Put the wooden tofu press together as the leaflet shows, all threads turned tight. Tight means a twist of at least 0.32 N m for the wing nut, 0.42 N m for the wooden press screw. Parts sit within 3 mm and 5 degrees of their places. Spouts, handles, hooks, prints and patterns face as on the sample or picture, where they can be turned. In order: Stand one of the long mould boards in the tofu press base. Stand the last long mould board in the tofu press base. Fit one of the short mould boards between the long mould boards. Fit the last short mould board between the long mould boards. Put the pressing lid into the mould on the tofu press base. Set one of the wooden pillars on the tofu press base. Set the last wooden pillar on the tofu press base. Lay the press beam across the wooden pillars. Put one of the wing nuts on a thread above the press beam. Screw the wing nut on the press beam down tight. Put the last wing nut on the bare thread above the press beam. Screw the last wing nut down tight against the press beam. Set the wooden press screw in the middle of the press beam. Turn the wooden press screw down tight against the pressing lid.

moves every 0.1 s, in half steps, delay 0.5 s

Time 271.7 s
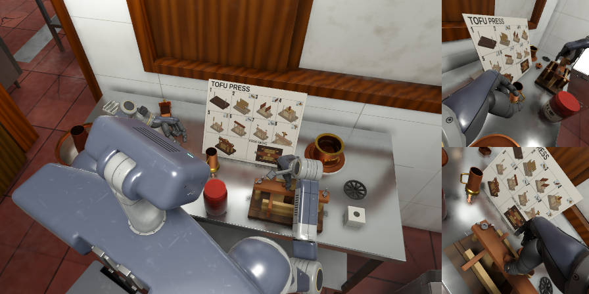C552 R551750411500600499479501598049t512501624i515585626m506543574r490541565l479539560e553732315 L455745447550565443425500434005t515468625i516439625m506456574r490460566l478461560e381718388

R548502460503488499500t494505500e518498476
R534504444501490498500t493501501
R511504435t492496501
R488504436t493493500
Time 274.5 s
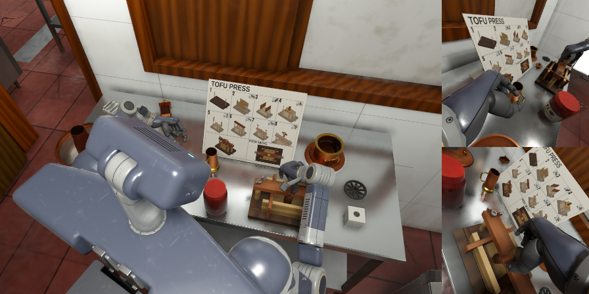C552 R554754405500600500460500592044t508505624i515586626m506543574r490541565l479539560e555732312 L455745447550565443425500434005t515468625i516439625m506456574r490460566l478461560e381718388

R554500519t499511500
R559500497t496509501
R557502473
R551504458t491500501e512504470
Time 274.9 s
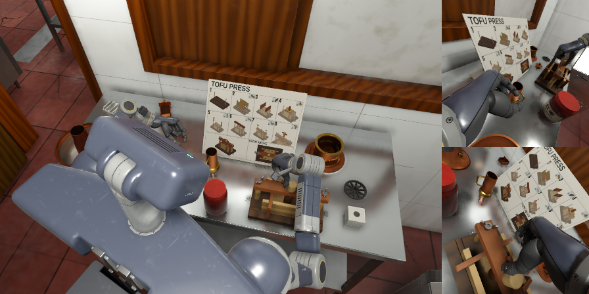C552 R550755415500600499460501592050t518499624i515586626m506543574r490541565l479539560e556729319 L454745447550565443425500434005t515468625i516439625m506456574r490460566l478461560e381718388

R541506464t486491501
Rt484479502
Rt481471502
Rt480466501
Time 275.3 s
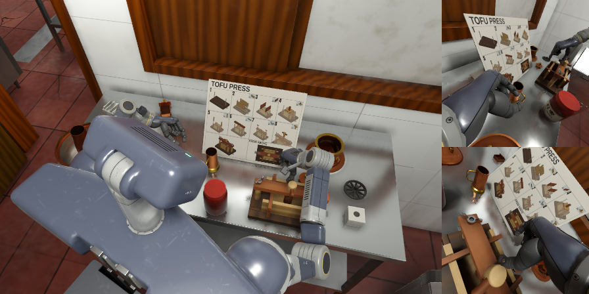C552 R558755419499600499461500592034t531515624i515586626m506543574r490541565l479539560e559725324 L454745447550565443425500434005t515468625i516439625m506456574r490460566l478461560e381718388

Rt477461500
R521510484t477474502
R493512496t483483503i501492500
R465510510t486493502i501493500l500500499
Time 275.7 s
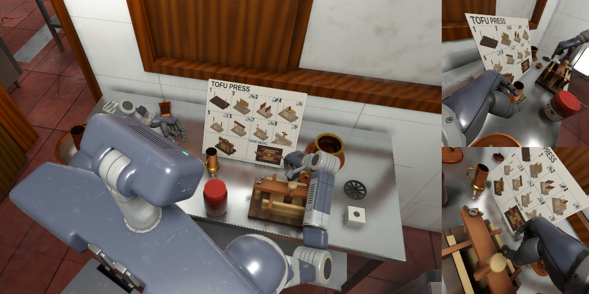C552 R561754416499600500461500592018t532532622i515586626m506543574r490541565l479539560e560726320 L453745448551565443425500434005t515468625i516439625m506456574r490460566l478461560e380718388

R468500512t492512497i502479497m500500497r500500498l500500498
R483482506t499533489i504464489r500500497l501500497
R494470499502492501500t498491501i499503500m500500501r500500501l500500501
R498470487500484500500
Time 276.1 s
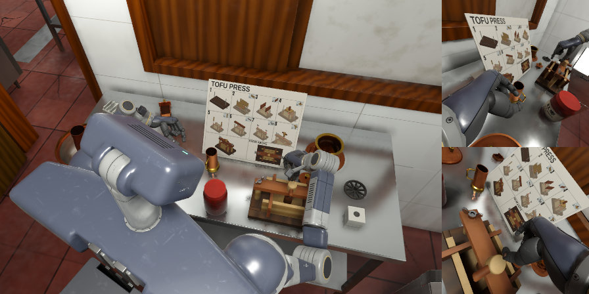C552 R560754416499600500462500592021t528528622i515585626m506543574r490541565l479539560e560726320 L453745448550565443425500434005t515468625i516439625m506456574r490460566l478461560e381718388

R509480464500482500500
R519490442502482501500
R523498435502482501500
R523504439500482500500
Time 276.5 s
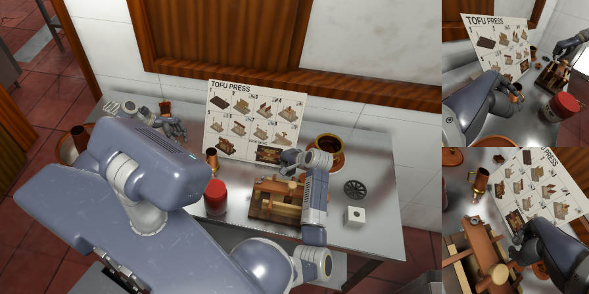C552 R556752418500600500461500592000t517542619i518555620m506543571r490541563l479539557e559726322 L456745447550565443425500434005t515468625i516439625m506456574r490460566l478461560e381718388

R514514460497484501500
R504522481498484499500
R499526493500482500500
R499526497500486500500
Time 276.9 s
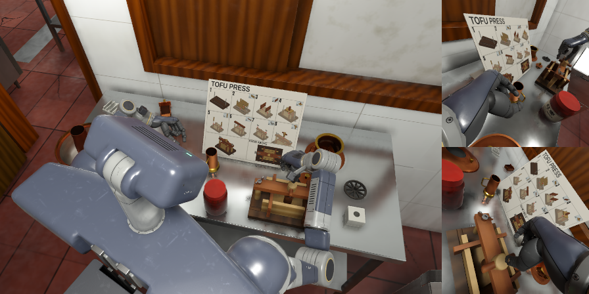C552 R558749410500600500448500586029t515516625i515577625m506543574r490541566l478539560e561726320 L454745448550565443425500434005t515468625i516439625m506456574r490460566l478461560e381718388

R499516497500518500500e494508487
R500506496500554500500
R500500496500572500500
R499498497500576500500
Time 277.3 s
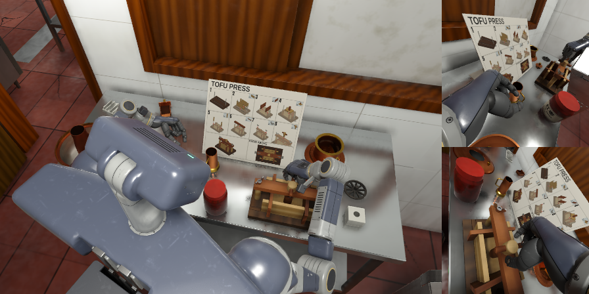C552 R560753403500600500436500577030t514516625i515577625m506543574r490541566l478539560e561727315 L454745447550565443425500434005t515468625i516439625m506456574r490460566l478461560e381718388

R501498498500576500500
R500498500500572500500
R500498500501548498500
Rt507502500
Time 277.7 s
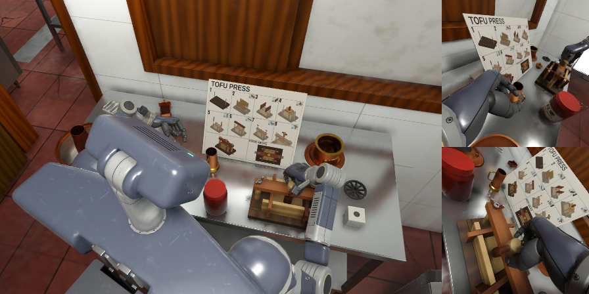C552 R560756403500600500456500590030t514516625i515577625m506543574r490541566l478539560e558730312 L454745447550565443425500434005t515468625i516439625m506456574r490460566l478461560e381718388

Rt510502501
Rt512503501i497501500
R504498498500504500500t513503500
R502498497500516500500t514504500i497502499
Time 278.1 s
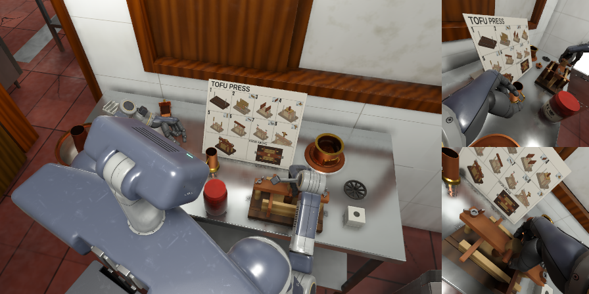C552 R560755403500600500508500600031t508514624i517577626m506543574r490541566l478539560e549737308 L454745447550565443425500434005t515468625i516439625m506456574r490460566l478461560e381718388

R502498497500528500500t514504500i496502499
R501498498500524500500t515504500
Rt515504500i495501500
Rt516505500
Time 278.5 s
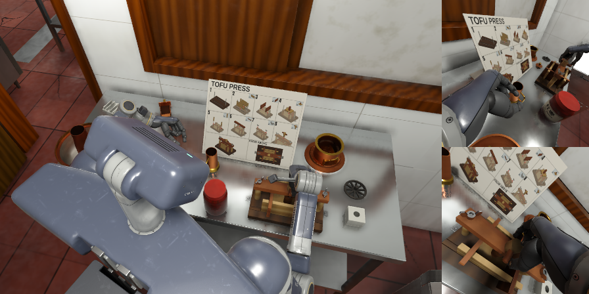C552 R560755403500600500511500599031t508514624i517577626m506543574r490541566l478539560e547737308 L454745447550565443425500434005t515468625i516439625m506456574r490460566l478461560e381718388

Rt517505500
R502498497502508501500t518506500i495501499
R502498497500526500500
R501498498500546500500t519507499
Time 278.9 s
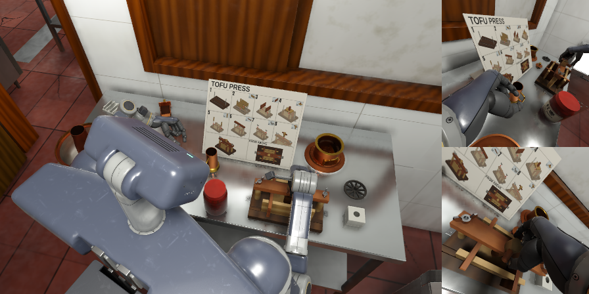C552 R560755403500600500523500597031t510514624i517578625m506543574r490541566l478539560e546738308 L454745447550565443425500434005t515468625i516439625m506456574r490460566l478461560e381718388

R502498497501540498500t523507499i494501499
R505498496t528507500
R506498497500514500500t532507500
hold
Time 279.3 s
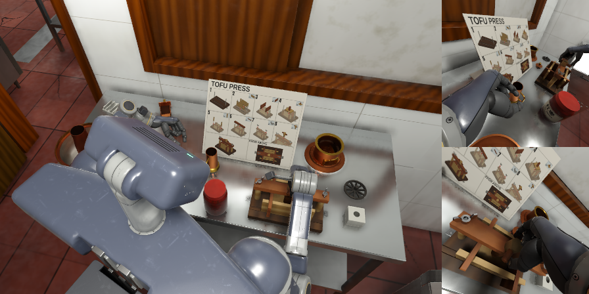C552 R560755403500600500527500596031t508514624i517578625m506543574r490541566l478539560e545738308 L454745447550565443425500434005t515468625i516439625m506456574r490460566l478461560e381718388

Rt533508499i491501499
R505498496500510500500t534504499i489505499 Lt500503500i499497500
R505498496500490500500t535500500i488510499 Lt500511500i499489500
R506498497500468500500t535499499i487511498 Lt500519500i499481500
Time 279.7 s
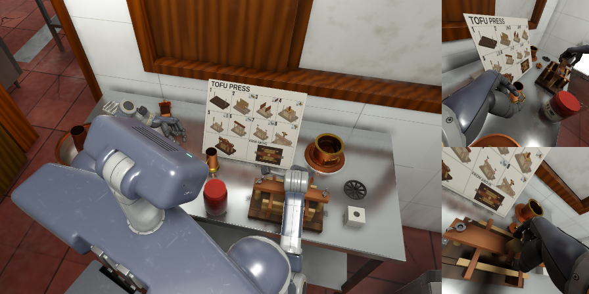C552 R559755403500600500539500592030t503515623i519578625m506543574r490541566l478539560e544739309 L454745447550565443425500434005t515468625i516439625m506456574r490460566l478461560e381718388

R504498498500456500500t533498499i487511498 Lt501520500i500479500
R503496499500454500500i488511497e531486499
R501486498502472501500t524497498i490512497 Li500494500
R493472496502492501500t517496498i492508497
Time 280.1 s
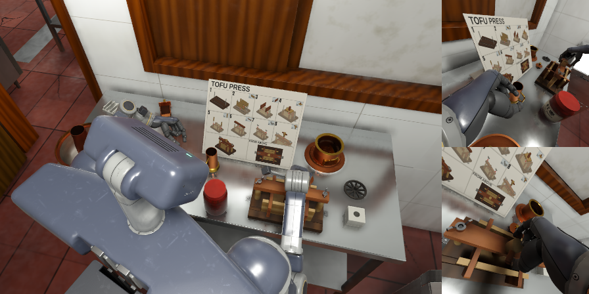C552 R559755403500600500536500593031t504515623i518579626m506543574r490541566l478539560e544739309 L454745447550565443425500434007t515469625i515437625m506456574r490460566l478461560e381718388

R485446487t511496499i493503498 Lt500501500
R480428475t505498500i500495501
R486428464t489499502i503492502
R489436459t482500501i503493501
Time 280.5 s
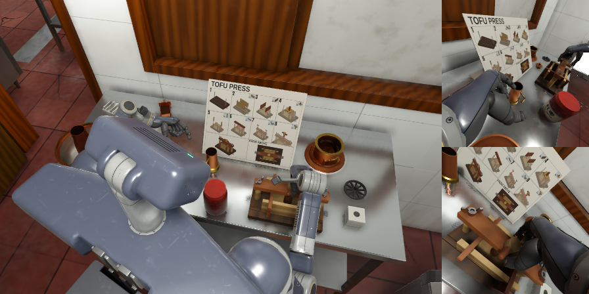C552 R561755403500600500501500600037t524514624i512587625m506543574r490541566l478539560e549737308 L455745447550565443425500434039t515490625i515415625m506456574r490460566l478461560e381718388

R495452465t485500501
R498468476t490500500
R498484487
hold
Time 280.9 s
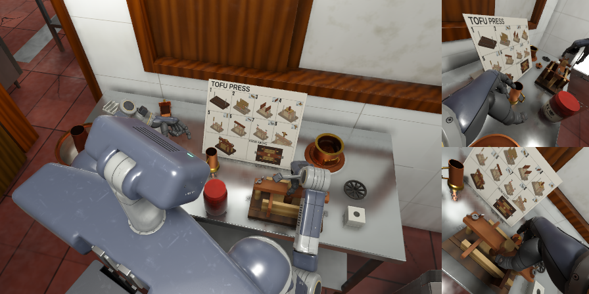C552 R559742399500600501500499600043t532508624i512589625m506543574r490541566l478539560e553734309 L454745447550565443425500434041t515492625i515415626m506456574r490460566l478461560e381718388

R499498497
hold
hold
hold
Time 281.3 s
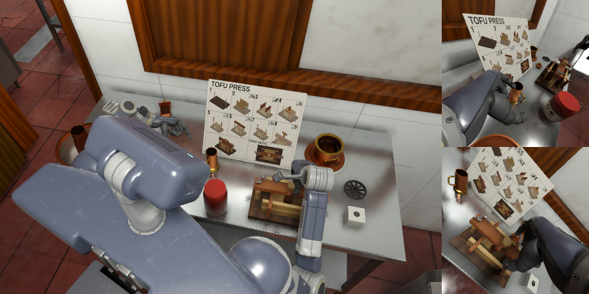C552 R558734394500600500501500600041t516508624i515585625m506543574r490541566l478539560e554733309 L455745447550565443425500434041t515492625i515415626m506456574r490460566l478461560e381718388

L502498497
L503498495
hold
hold
hold
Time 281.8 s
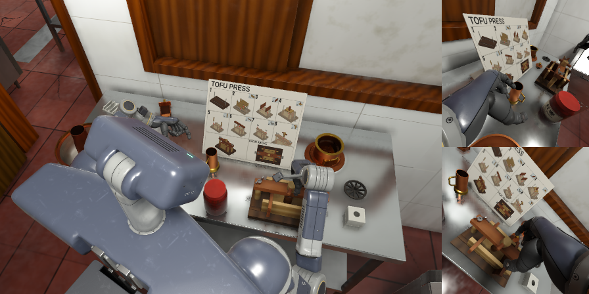C552 R558734393500600500500500600041t515508624i515585625m506543574r490541566l478539560e554733309 L454745447550565443425500434041t515492625i515415626m506456574r490460566l478461560e381718388

hold
hold
hold
hold
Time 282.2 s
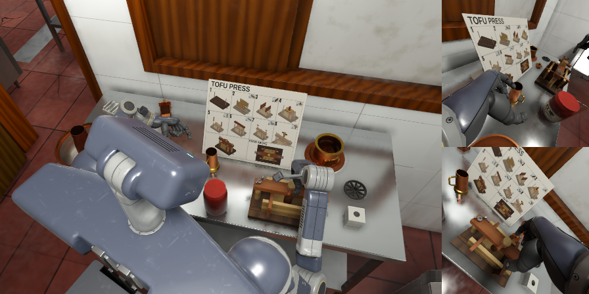C552 R558734393500600500500500600041t515508624i515585625m506543574r490541566l478539560e554733309 L455745447550565443425500434041t515492625i515415626m506456574r490460566l478461560e381718388

hold
hold
hold
hold
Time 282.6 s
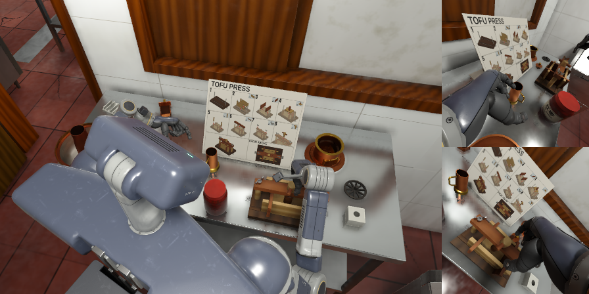C552 R558734393500600500500500600041t515508624i515585625m506543574r490541566l478539560e554733309 L455745447550565443425500434041t515492625i515415626m506456574r490460566l478461560e381718388

hold
hold
hold
hold
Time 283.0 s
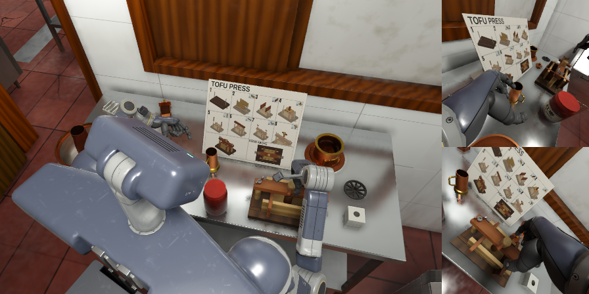C552 R558734393500600500500500600041t515508624i515585625m506543574r490541566l478539560e554733309 L455745447550565443425500434041t515492625i515415626m506456574r490460566l478461560e381718388

done
